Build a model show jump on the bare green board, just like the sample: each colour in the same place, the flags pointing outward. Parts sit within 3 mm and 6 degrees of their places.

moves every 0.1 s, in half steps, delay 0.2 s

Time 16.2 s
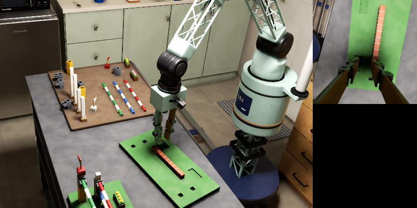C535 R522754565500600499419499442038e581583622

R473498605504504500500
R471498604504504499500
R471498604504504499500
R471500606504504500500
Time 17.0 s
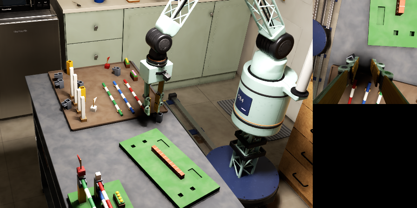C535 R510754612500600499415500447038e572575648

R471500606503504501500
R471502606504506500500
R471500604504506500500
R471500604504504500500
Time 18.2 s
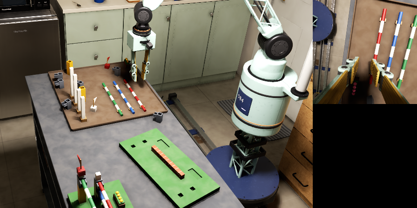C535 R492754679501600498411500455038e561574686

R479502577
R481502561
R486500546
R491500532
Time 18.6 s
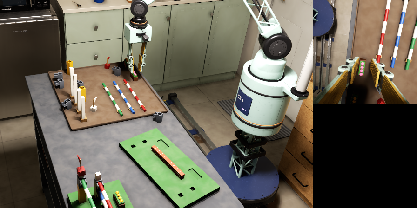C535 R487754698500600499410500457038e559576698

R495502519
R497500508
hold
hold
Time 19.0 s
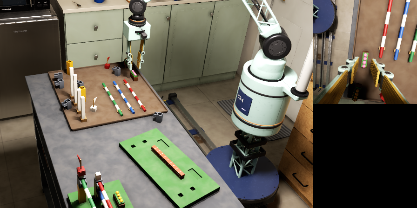C535 R485754704500600499410500457038e558576702

hold
R500518500
R503536501
R501552502
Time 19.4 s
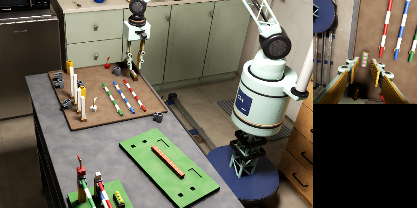C535 R485754704500600500410500457038e558576702

R500552500
R500546500
R500532500
R500514500
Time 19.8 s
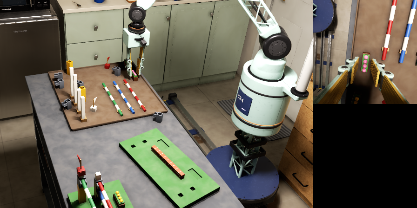C535 R485765704500600500410500457038e552582702

hold
hold
R500500500500500500472
hold
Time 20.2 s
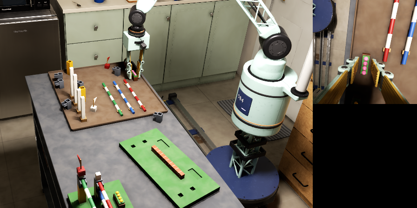C535 R485768704500600500410500457038e549584702

hold
hold
hold
hold
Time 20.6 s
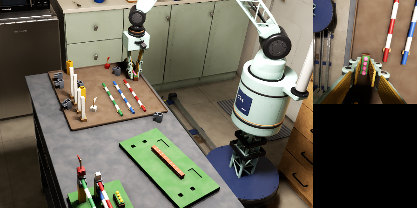C535 R485768704500600500410500457023e549584702

hold
hold
R500484500
R500466500
R502450495
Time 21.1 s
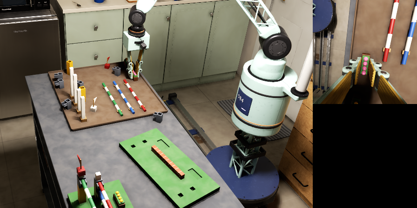C535 R485768704500600500410500457023e549584702

R506446487
R514446466499500498500
R523450444
R532460423499498498500
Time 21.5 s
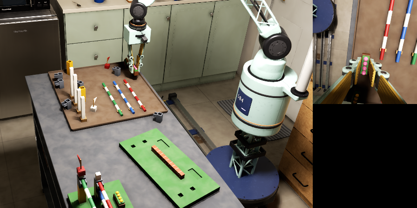C535 R486757702499600500410499457023e556578701

R537468410497496499500
R539476405496496500500
R540482402495496498500
R540486402493496499500
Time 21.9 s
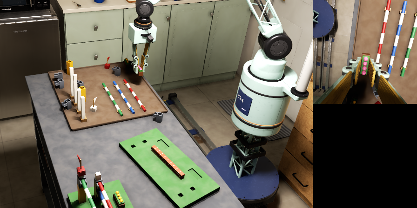C535 R493749684499600500410499456023e565571692

R540490402493496499500
R540492400
R540496400495496498500
R542498401495496498500
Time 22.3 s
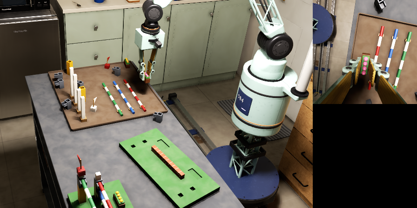C535 R502745663498600499412497453023e572567681

R542498401494496500500
R540498400494496500500
R540500400493496499500
R542500399493496499500
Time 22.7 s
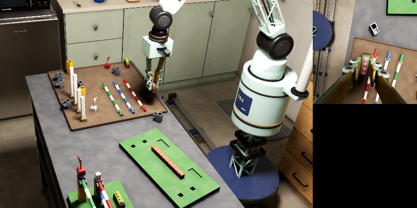C535 R511745641497600498413496451023e578565669

R542500399493496499500
R542502399493496499500
R540504400493496499500
R540504400494496500500
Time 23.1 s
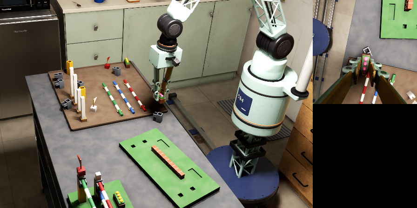C535 R520745619497600496414495449023e584565658

R540504400494496500500
R540504400494496500500
R540506400493494499500
R540506400493494499500
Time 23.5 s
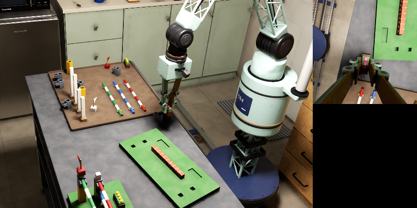C535 R529745597496600494416493447023e589566646

R539506398494496500500
R542506399494496500500
R542508399494496500500
R540510400494496500500
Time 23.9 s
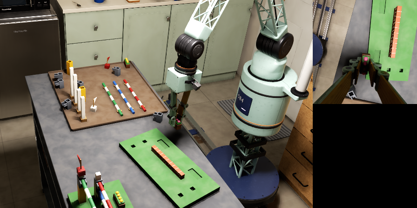C535 R538746575495600492418492444023e593569634

R540510400494496500500
R542512399494496500500
R540516400494496500500
R537518405494496500500
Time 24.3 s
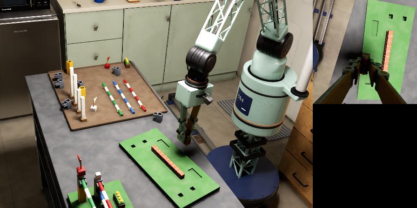C535 R547748553495599491419490442023e598573622

R534520413
R529522426493498499500
R524526441
R515530462
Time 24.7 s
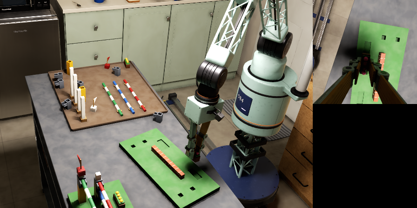C535 R555752533494599489420489440023e602579610

R508530477
R501528491
R499520498
hold
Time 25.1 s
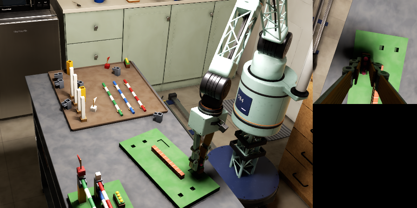C535 R558758526495599488421488440023e603584602

R501504502
hold
hold
hold
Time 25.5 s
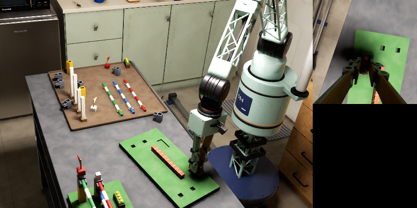C535 R558760526495599487421488440023e602586602

R498502501
R498508501
R500510500
R500510500
R500510500
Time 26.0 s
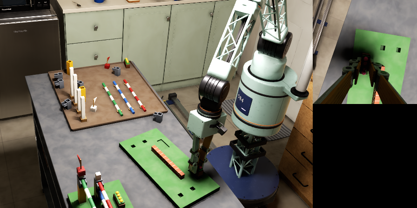C535 R558761526495599487421488440023e601586601

R500510500
R500508500
R500504500
R499502503
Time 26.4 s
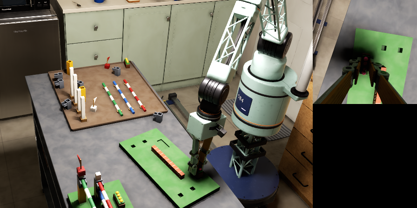C535 R558764526495599487421488440023e601588600

R499502507503500501500
R499502503508500499500
R497504499515500494500
R497506497519500493500
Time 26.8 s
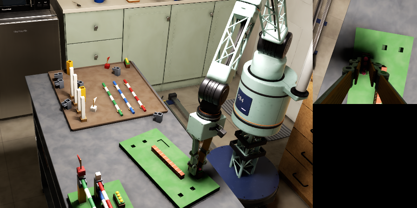C535 R558764527495599489421489440023e600588599

R497508497517500493500
R499510496510500498500
R499510498
R499506498
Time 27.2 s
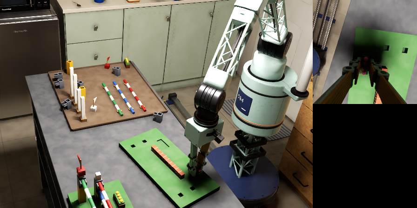C535 R557765526500600501420500439023e599593595

R500500500500500500500
hold
hold
hold
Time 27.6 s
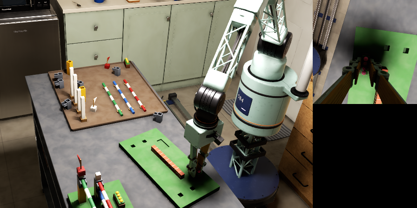C535 R557766526500600501420501439023e598594594

hold
hold
R500500500500500500514
R500500500498500501507
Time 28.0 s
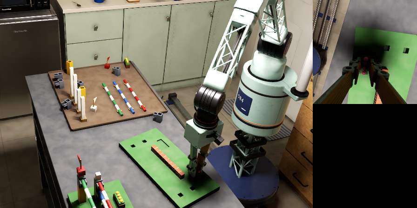C535 R557766526500600501420501439023e598595594

hold
hold
hold
hold
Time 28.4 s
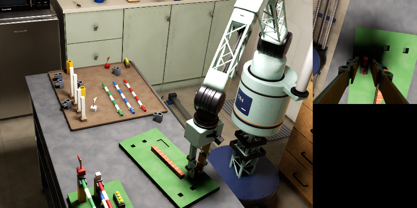C535 R557766526500600500420500439033e599594594

R500496500
R500482500
R500466500
R500456500
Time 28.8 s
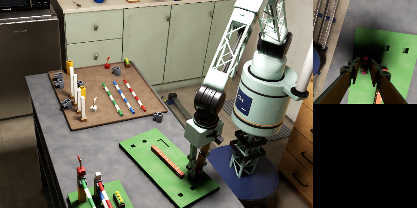C535 R557765526500600500420500439030e599594594

R498458501
R498468505
R495480515
R487486531
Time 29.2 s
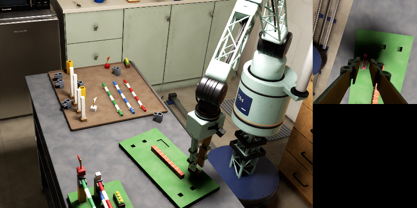C535 R557756526499600500420500439030e601589598

R478488552
R470490575500502500500
R465494590
R461492597502504499500
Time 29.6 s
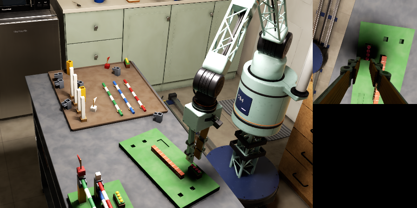C535 R553753535499600500420499439030e600585603

R460496600502506499500
R458498601502506499500
R459498603504506500500
R458498601504506500500
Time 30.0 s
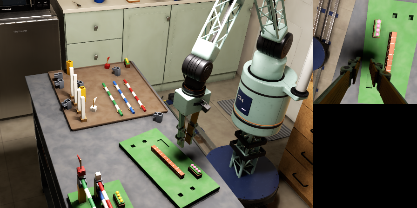C535 R545752556500600499418499442030e595579615

R460498600504506500500
R458500601504506500500
R458500601504506500500
R461500602
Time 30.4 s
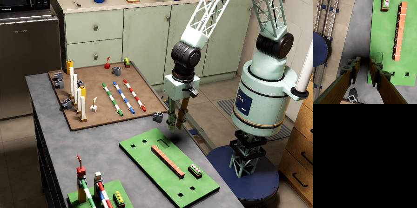C535 R536752579500600499416499446030e589574628

R458500601503504501500
R458502601503506501500
R458500601504506500500
R460500600504506500500
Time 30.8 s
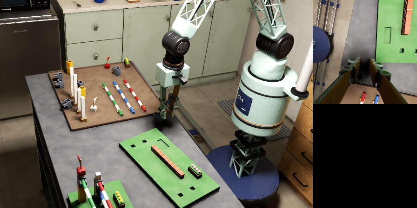C535 R527752601500600498414499449030e584571641

R458502601505506502500
R459502603505506502500
R459502603504506500500
R458502601503506501500
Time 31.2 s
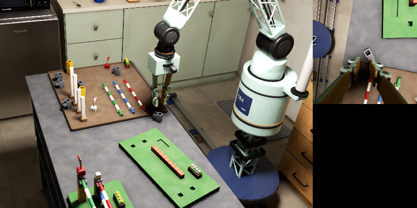C535 R518752623500600499412500453030e578570653

R458502601503506501500
R458502601505506502500
R457502601505506502500
R458502601504506500500
